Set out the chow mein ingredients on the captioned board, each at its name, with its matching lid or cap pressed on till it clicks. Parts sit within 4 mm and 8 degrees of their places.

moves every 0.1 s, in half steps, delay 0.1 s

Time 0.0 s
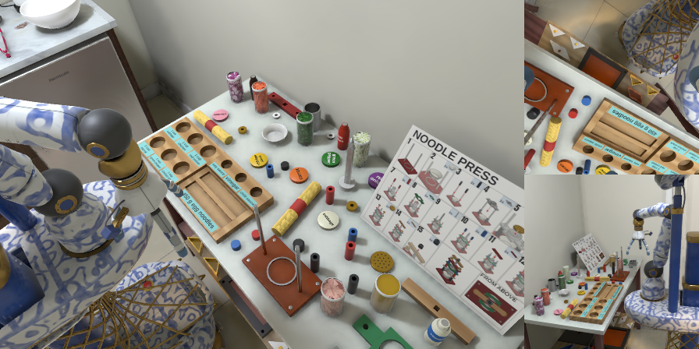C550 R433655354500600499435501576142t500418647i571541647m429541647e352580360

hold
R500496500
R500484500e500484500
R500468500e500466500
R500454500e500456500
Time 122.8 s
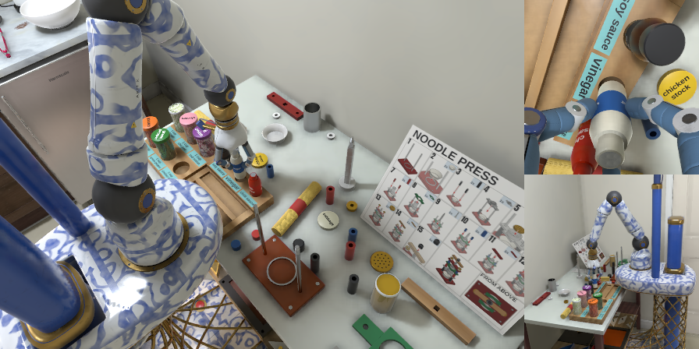C550 R460697428499600500583501556029t500477646i520511646m481511646e437563396

R500524500500500498500
R500526500
R500524500
R500518500
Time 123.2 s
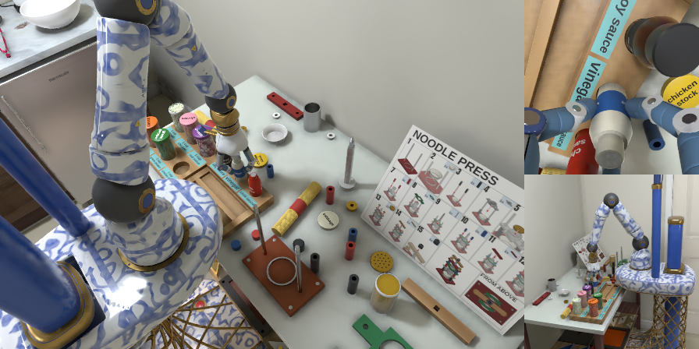C550 R460703428500600500583500556029t500477646i520511646m481511646e439565401

R500510498
hold
hold
R500500500
Rt500506497i492494496m507496497
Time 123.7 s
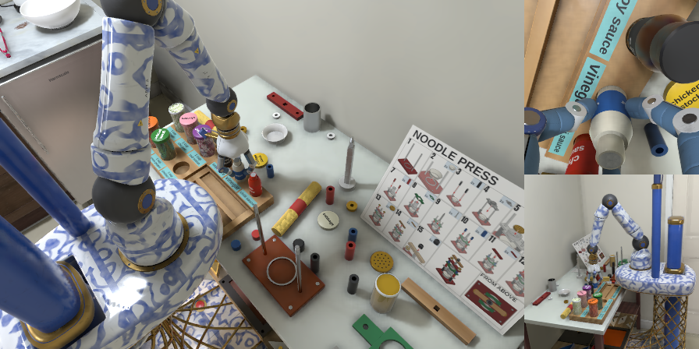C550 R460705428500600500583500556029t500477646i520511646m481511646e441567402

R500498500t500502499i497498499m502499499
Rt500499500i501500500m499500500
R500498500t500499500i501501500m499501500
R500494500t500498500i501501500m499501500
R500476500t500498500i502501500m498501500
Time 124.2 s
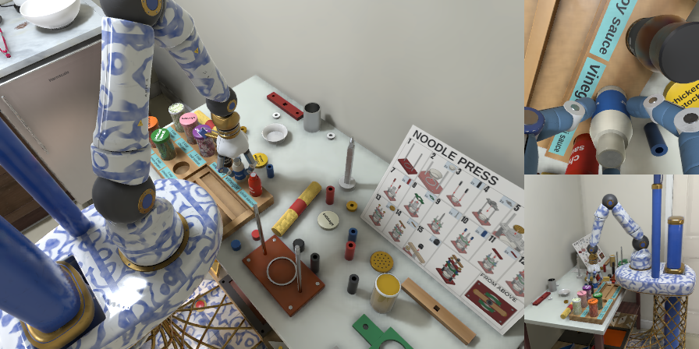C550 R460704428500600500583500556033t500475646i522512646m479512646e441567402

R500454500t500495500i504503500m495503500
R501430496i504503500
R506418491
R524426472t500498500i502501500m498501500
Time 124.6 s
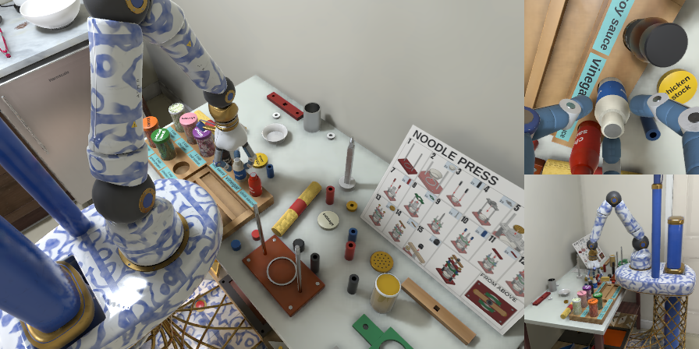C550 R461695428500600500583499556041t500471646i525514646m476514646e436562395

R543444452i501501500
R558468434
R567486422t500496500i503502500m496502500
R574498417t500491500i508505500m492505500
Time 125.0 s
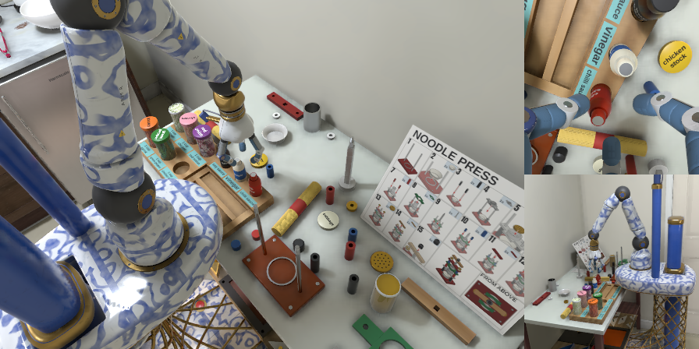C550 R469683419500600501582499557045t500469646i526515646m474515646e434556382

R574502417m492505500
R576502416i506503500
R576502416498500500500
R575502415
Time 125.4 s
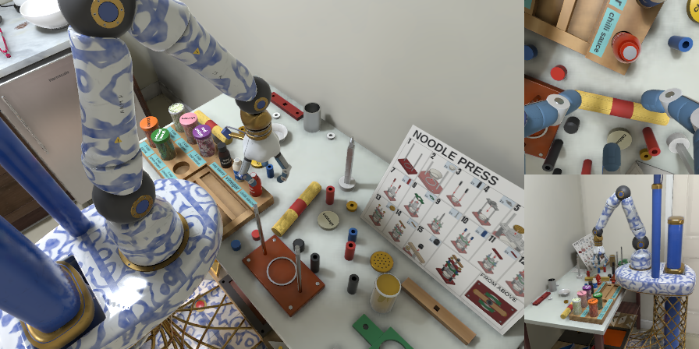C550 R484683402500600501582500557062t500461646i534520646m466520646e440556377

R575502415
R574502417
R574502417
R574502417
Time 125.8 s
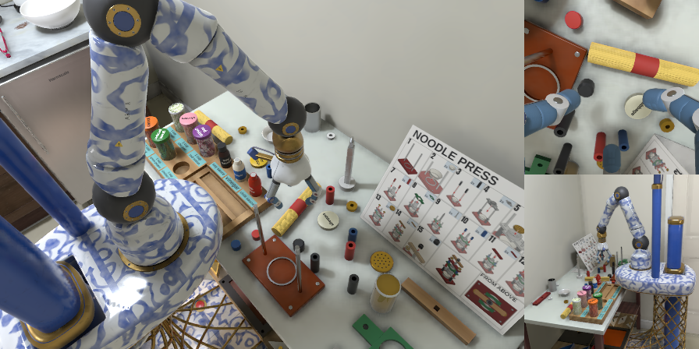C550 R500683384499600501582500557064t500460646i535520646m465520646e449558375

R575500415
R575500415
R575502415
R572502417496500499500
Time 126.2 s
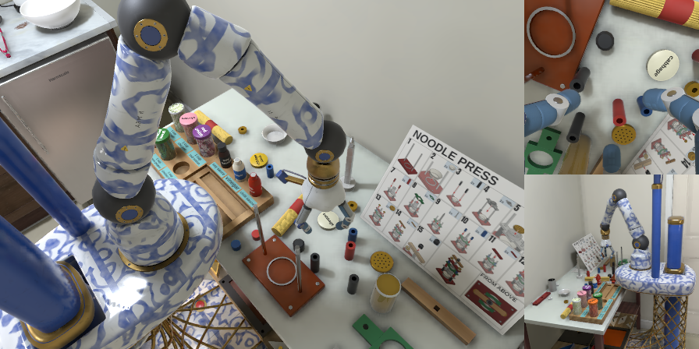C550 R516684367499600501582500557064t500460646i535520646m465520646e460562371

R572502419
R574500419
R572502419e552538474
R564502425e548538475
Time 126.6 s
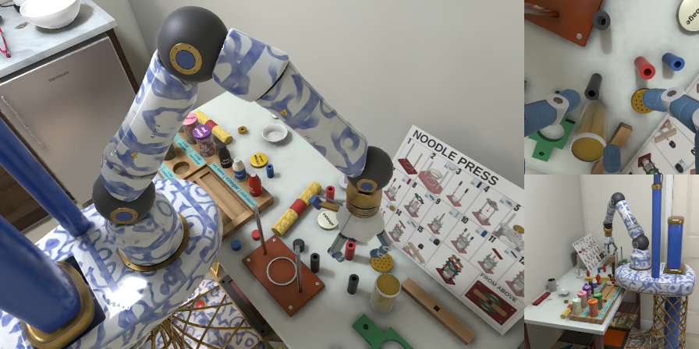C550 R532684349499600500582501557064t500460646i535520646m465520646e472569365

R556504436
R540510455
R524516474
R510512490
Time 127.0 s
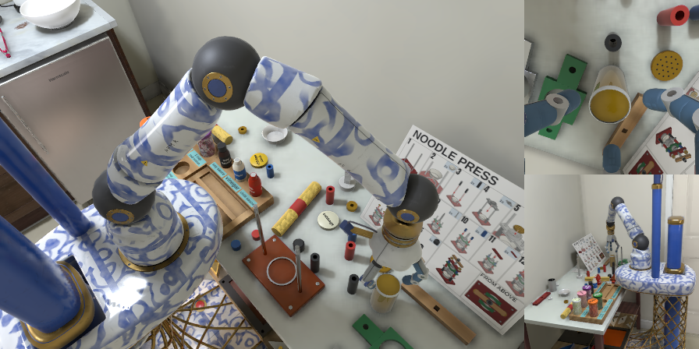C550 R544686336499600500583501556064t500460646i535520646m465520646e481577360

hold
hold
R500498502
hold
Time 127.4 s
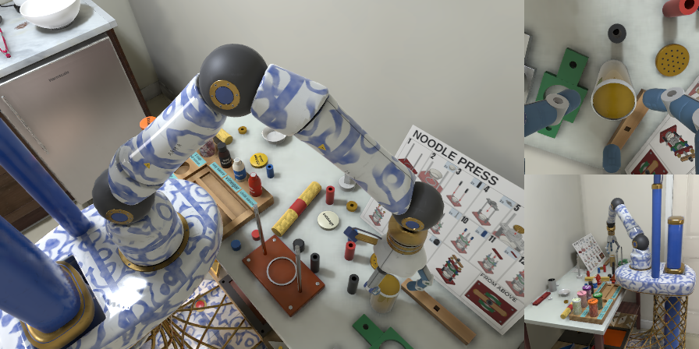C550 R545687335500600500583500556064t500460646i535520646m465520646e482579359

hold
R502514500
R504532503
R504548503
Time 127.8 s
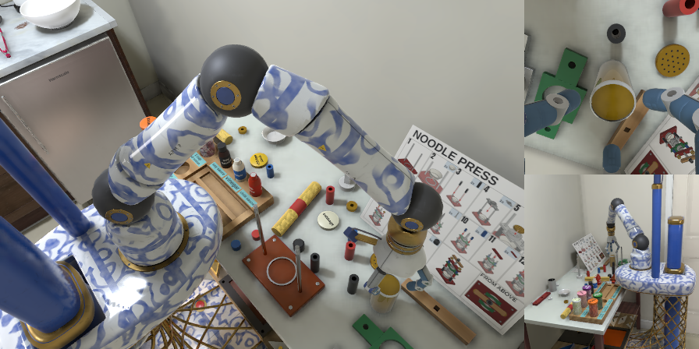C550 R546689335500600500583500556064t500460646i535520646m465520646e483579359

R502556500
R500546500
R500530500t500502500i498499500m502499500
R500514500t500507500i493496500m506496500
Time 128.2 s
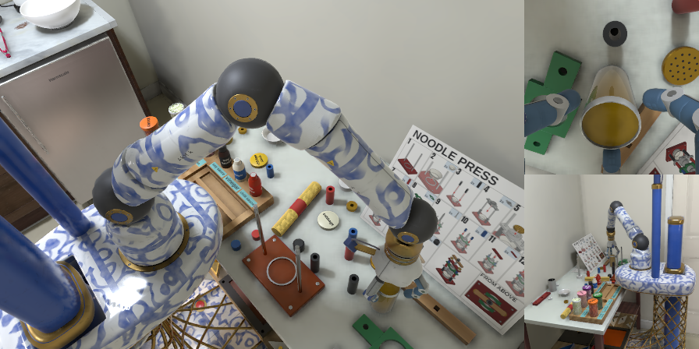C550 R546699335500600500583500556064t500460646i535520646m465520646e487584358

R500506500t500511500i490494500m510494500
Rt500511500i490494500m510494500
Rt500499500i499500500m501500500
Rt500503498i494496497m505497498
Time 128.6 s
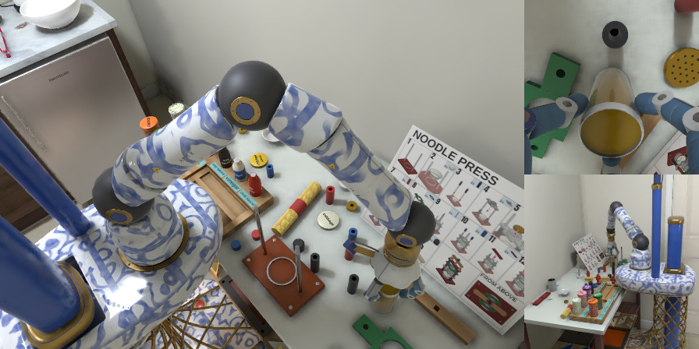C550 R546700335500600500583500556048t500468647i528516647m473516647e488585358

Rt500509496i487492494m512493495
R500496500t500513496i484490493m515491494
R498476500
R498452502
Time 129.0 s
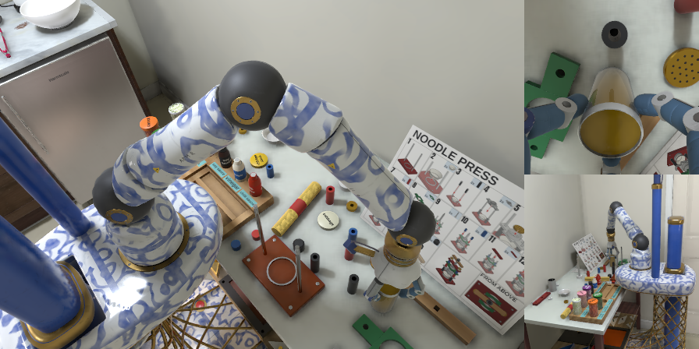C550 R546700335500600500583500556046t500468646i526516646m473515646e488585358

R492424509
R486404518
R476398528500502500500
R466404538
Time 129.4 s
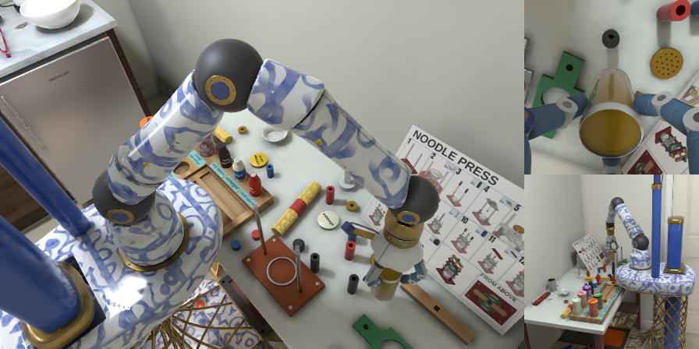C550 R544684338500600500583500556046t500469646i526516646m473515646e481577360

R457418550
R449430561502502502500
R440444572
R433456578
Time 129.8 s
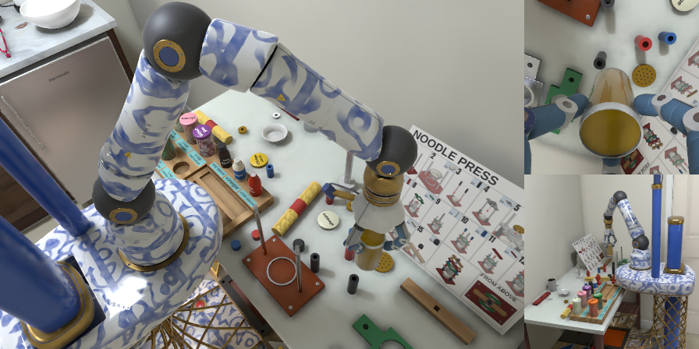C550 R534667348500600500583500555046t500469646i526516646m473515646e467566364

R427468585502502500500i486490494
R425478587
R423484586
R421488588502502502500
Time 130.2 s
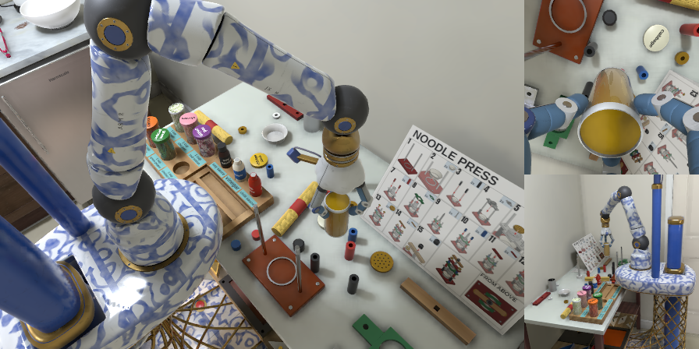C550 R519661366501600500584499554046t500468646i527515646m474515646e450558367

R419492586
R420494582
R418496581
R417498579502502502500
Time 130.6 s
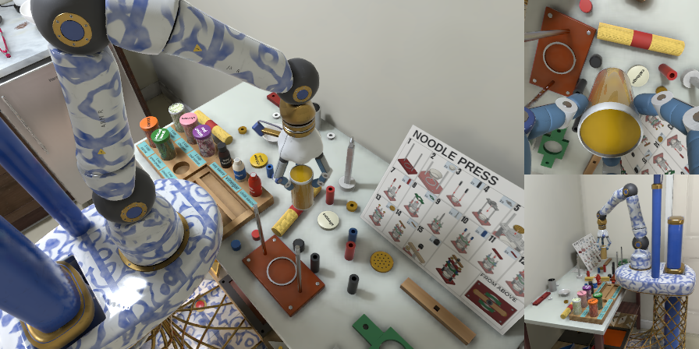C550 R502660383501600500584500554046t500468646i527515646m474515646e437554365

R415502577
R413504576
R409508573502502502500
R410510569
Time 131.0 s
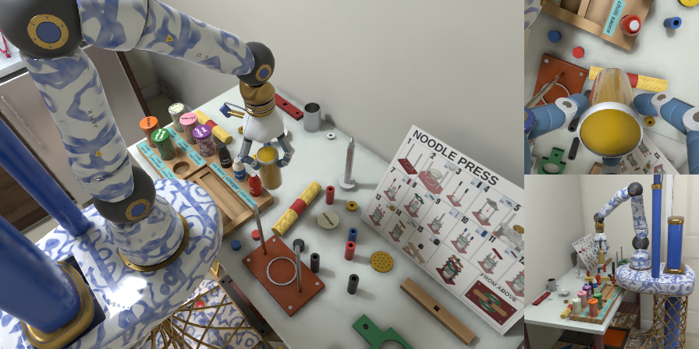C550 R484661399501600500585500553046t500468646i527515646m474515646e428552363

R411512567
R409514567
R407518565502502502500
R406520562
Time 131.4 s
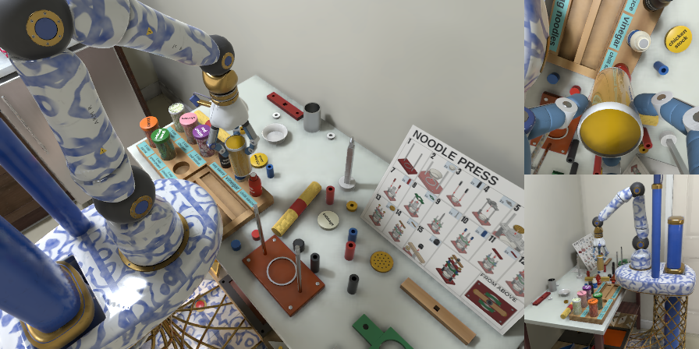C550 R464664413501600500585500552046t500468646i527515646m474515646e424552362

R404524560502502502500
R404526560
R404528558502502500500
R402530558
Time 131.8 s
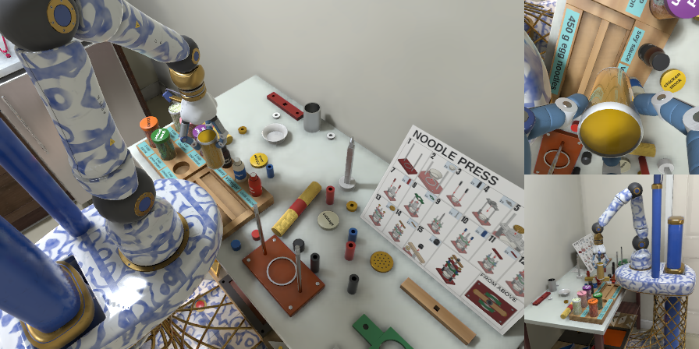C550 R444669425500600500586500551046t500468646i527515646m474515646e424552367

R405534554i487490494
R405540554502502502500
R412546553
R419550549e491526582
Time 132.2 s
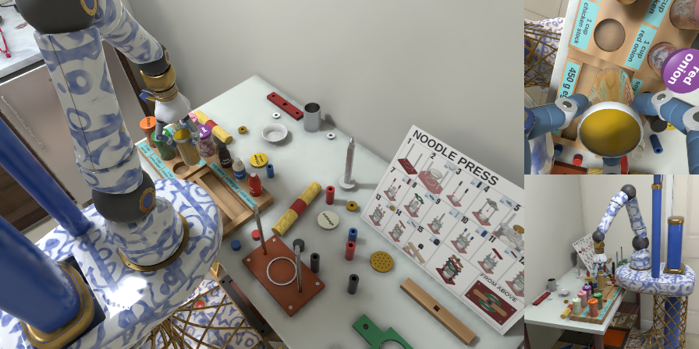C550 R424677436501600500587499549046t500468646i527515646m474515646e425554378

R442550533
R465546519
R486526507
hold
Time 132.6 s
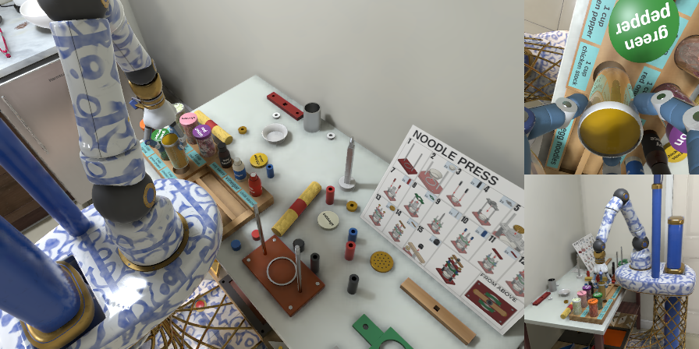C550 R414688442500600500587500549046t500468646i527514646m474515646e423559393

R500500500m512491494
hold
R500500500
R499504496
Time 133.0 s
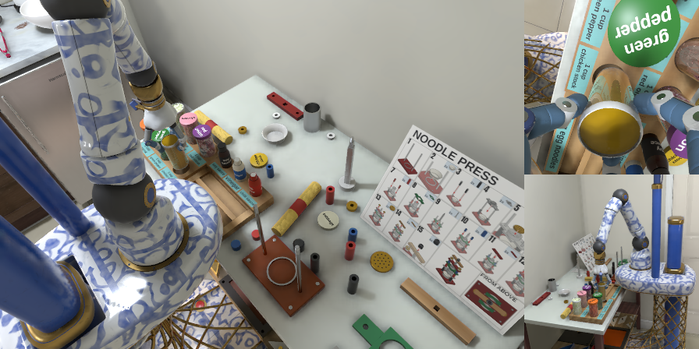C550 R413688442500600500587500549046t500468646i527514646m474515645e423560394

R497512493
R499518496
R500520500
R500522500
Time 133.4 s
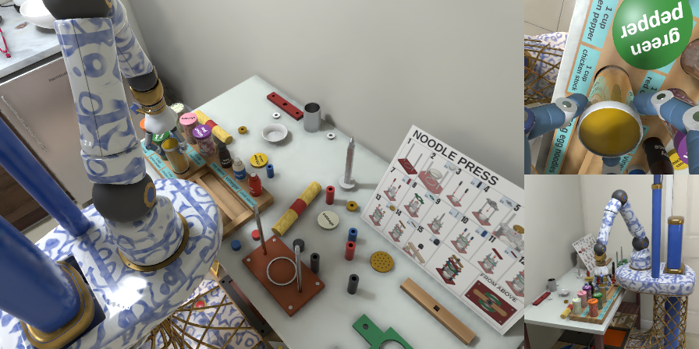C550 R413691441500600500587500549046t500468646i527514646m474515645e423560396

R500524500
R500522500
R500516500
R500506500
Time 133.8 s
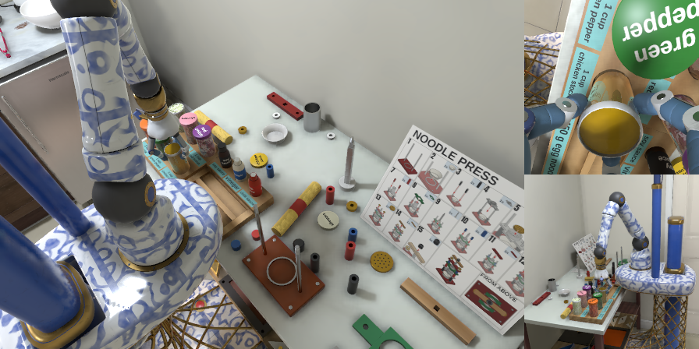C550 R413697441500600500587500549046t500468646i527514646m474515645e423563401

R500500498
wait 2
Rt500509497i490493496m508493497
Rt500503499i496498499m503498499
R500498500t500499500i501500500m499500500
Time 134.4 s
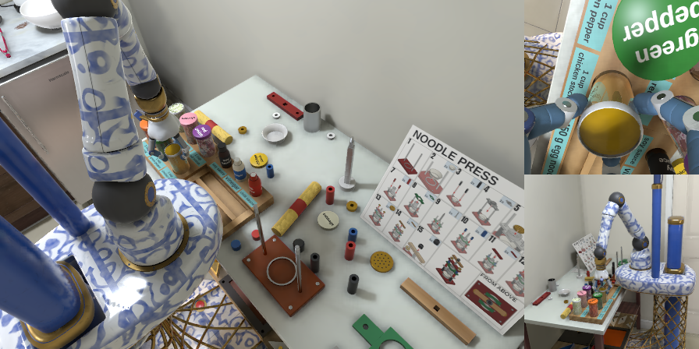C550 R413697441500600500587500549046t500468646i527514646m474515645e423563402

R500494500500502500500t500499500i501500500m499501500
R502478500500504500500t500498500i502500500m499501500
R504458501500508500500t500498500i502501500m498501500
R516440501500514500500t500497500i503502500m497501500
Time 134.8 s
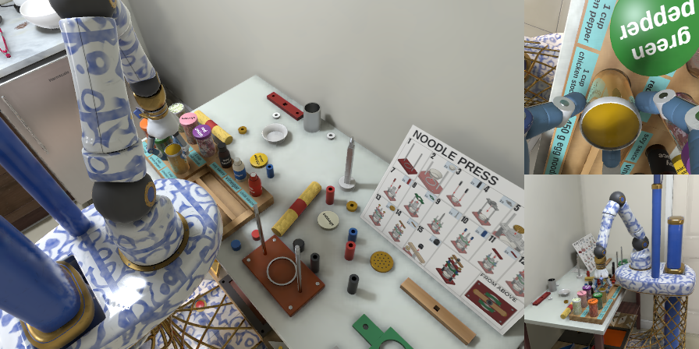C550 R413694441500600500588500548051t500465646i529515646m472516645e423563400

R532434504500520500500t500497500
R556440507500526500500t500498500i502502500m497502500
R574452509498530500500m498502501
R587468512498534500500i501502500m498502501
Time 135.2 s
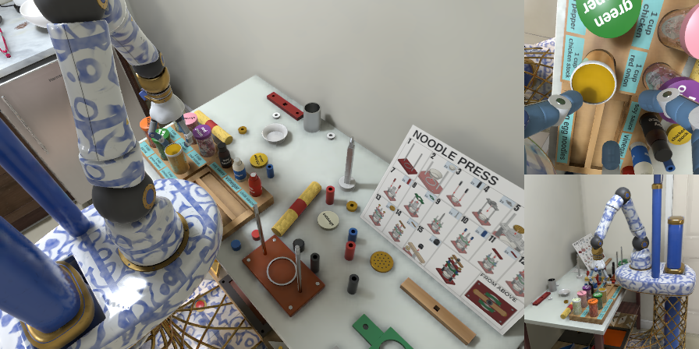C550 R422681442500600501594500533057t500462646i532517646m469517646e425558389

R593484513500536500500t500497500i503503500m496503501
R595498513500536500500t500495500i505503500m495503500
R598508512500536498500
R598518512500536498500
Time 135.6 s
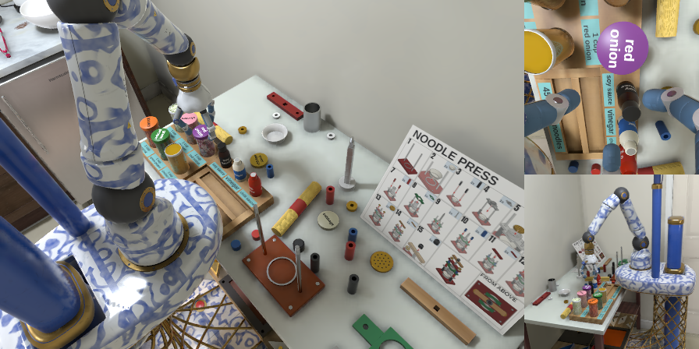C550 R441679445499600500600501508066t500459646i535520646m465520646e430558388

R593526513500534498500
R587536512500532498500
R582546511500532498500
R572560509500532498500
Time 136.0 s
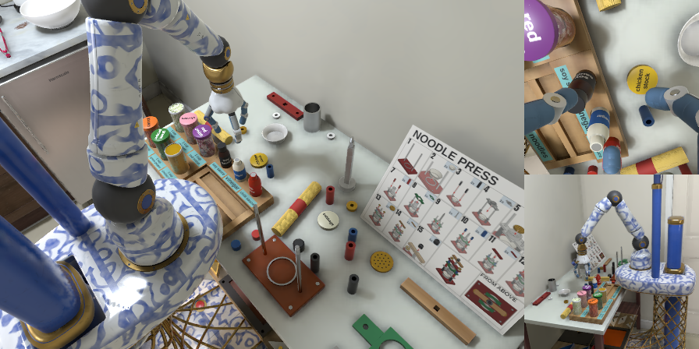C550 R460685448499600500598501483069t500458646i537521646m463521646e437562396

R558574508500530498500
R542584504500526498500
R528586504500522498500
R516574503502516498500
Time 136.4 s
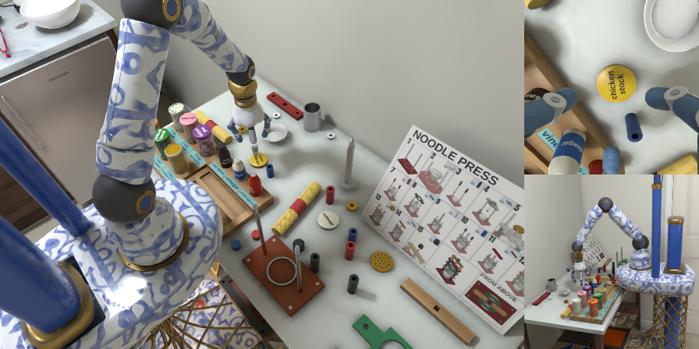C550 R472701450499600499593500462069t500458646i537521646m463521646e446572407

R504554501502510498500
R500528498
hold
hold
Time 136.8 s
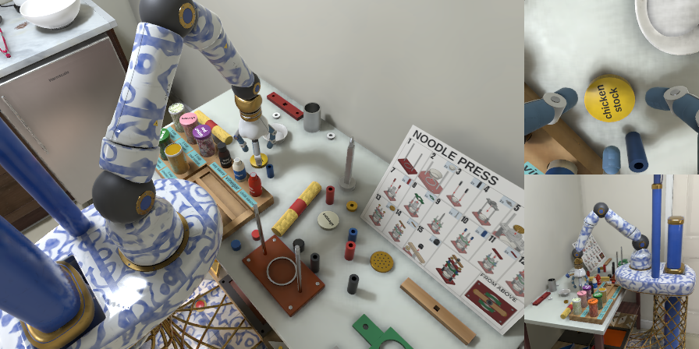C550 R473711450500600500590500456069t500458646i537521646m463521646e450579413

hold
hold
R496516501
R494530499
R496530499
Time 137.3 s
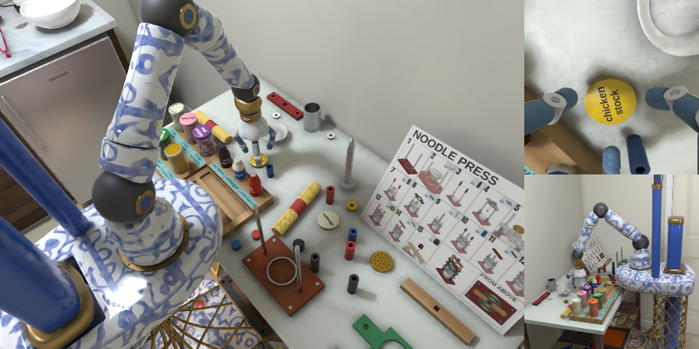C550 R473713450500600500590500456069t500458646i537521646m463521646e450580414

R498522500
R498518500
R500520500t500502500i498499500m502499500
R500514500t500508500i493496500m507496500
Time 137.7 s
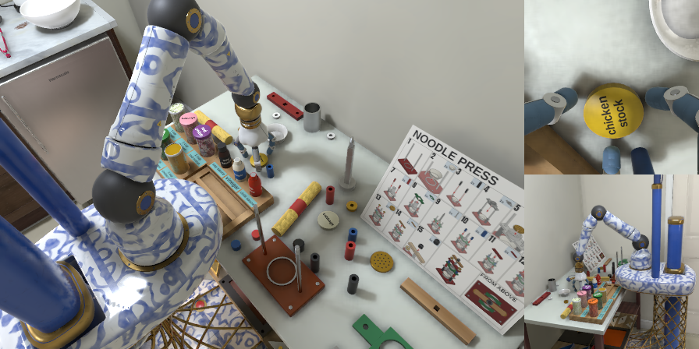C550 R472718450500600500590500456069t500458646i537521646m463521646e452583417

R500506500t500511500i490495500m510494500
Rt500511500i490495500m510494500
Rt500503499i496498499m504498499
Rt500510497i487492496m513493496
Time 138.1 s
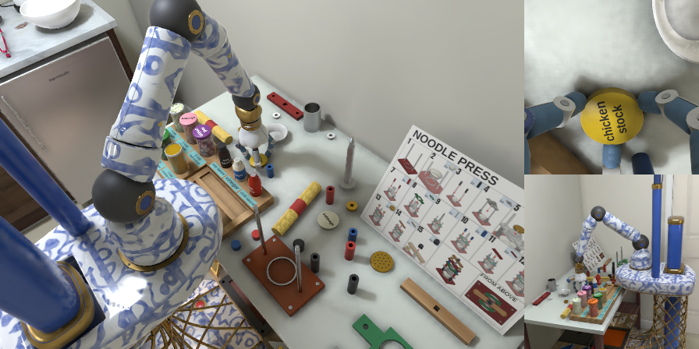C550 R472719450500600500590500456053t500466647i530518647m470517647e452584417

Rt500517493i478486490m522487490
R500498500t500520493i475485489m525486489
R500480500m523487490
R500456500
R496430499500498500500i476485489
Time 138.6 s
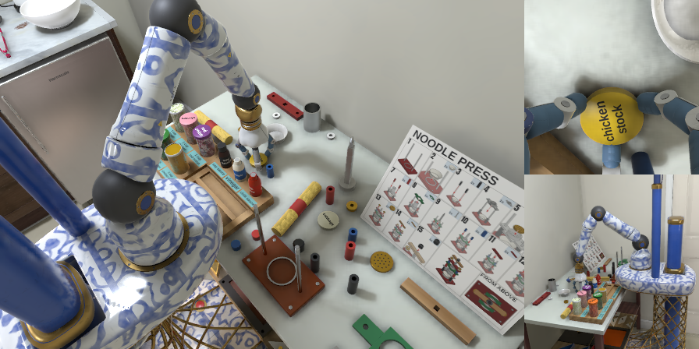C550 R472718450500600500590500456050t500467646i529517646m472516646e452583417

R490410498
R480400498500496500500
R468400496500496502500e463442441
R450408494498494502500e459448441
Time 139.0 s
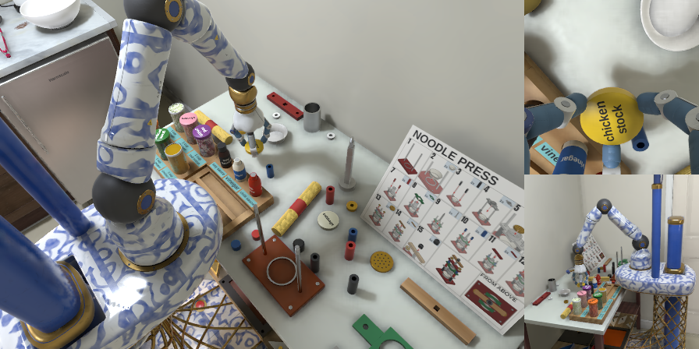C550 R470700450500600501591500458050t500467646i529517646m472516646e445572408

R436420493498494500500
R418440489500494502500
R406456489500492502500
R398476487498492502500
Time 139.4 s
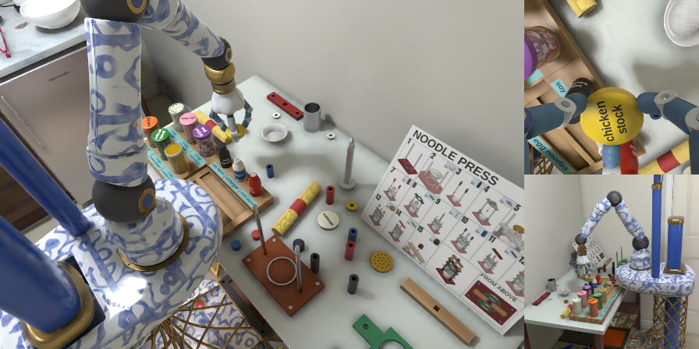C550 R457684448500600501593500462050t500467646i529517646m472516646e435562396

R394490489498492502500
R392498488500494502500
R395504487500494502500
R397508487500492500500
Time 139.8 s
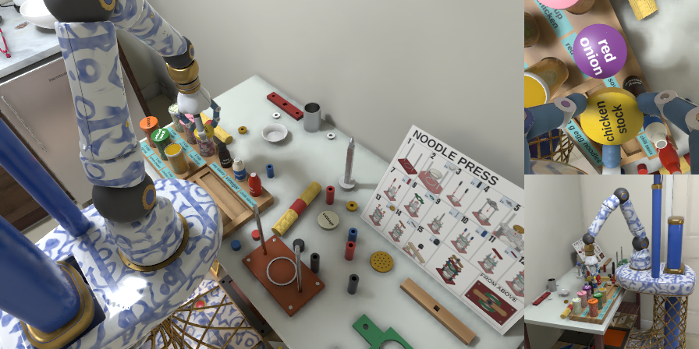C550 R435680445500600500595500467050t500467646i529517646m472516646e426558390

R404512489500492500500
R428516491500494502500i477484488
R452518494
R476514497
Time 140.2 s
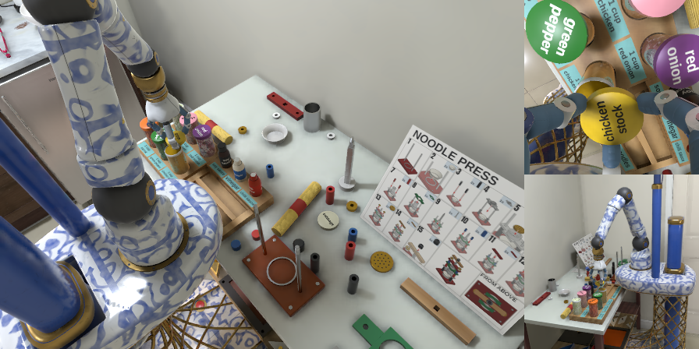C550 R416683442501600500596499472050t500467646i529517646m472516646e420558390

hold
hold
hold
hold
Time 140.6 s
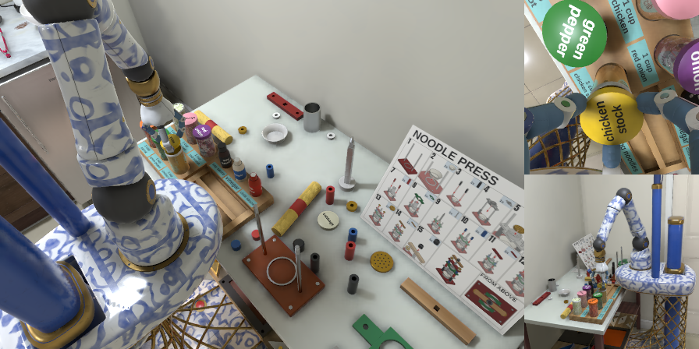C550 R413685442500600500596500473050t500467646i529516646m472516646e419558391

R500508498
R501516496
R501518496
R500518498
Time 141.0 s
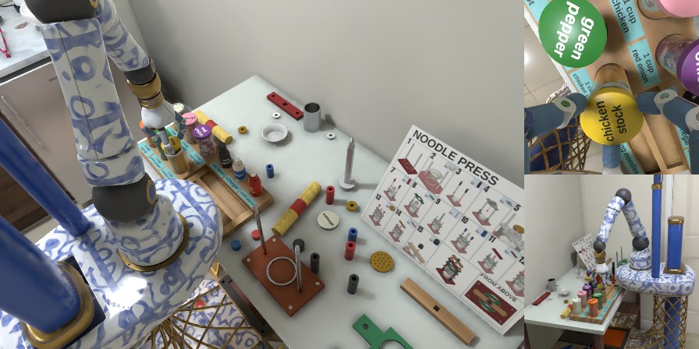C550 R413687441500600500596500473050t500467646i529516646m472516646e419559392

R500518498
R500518500
R500518500
R500518500
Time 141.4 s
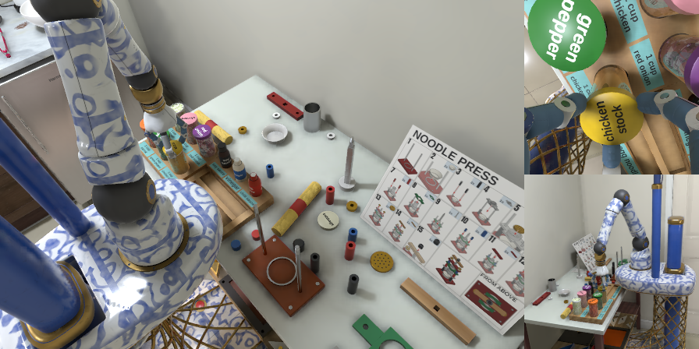C550 R413691441500600500596500473050t500467646i529516646m472516646e419560395

R502516500
R500516500
R500516500
Ri476487490m523487490
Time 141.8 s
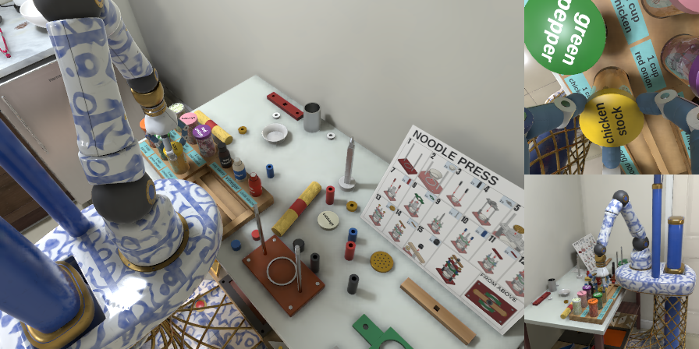C550 R413692441500600500596500473050t500467646i529516645m472516645e419561397

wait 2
R502506500t500510497i488493496m512493496
R502500500t500499500i500499500m501500500
R500500500i501500500m500501500
R500498500t500499500i501500500m499501500
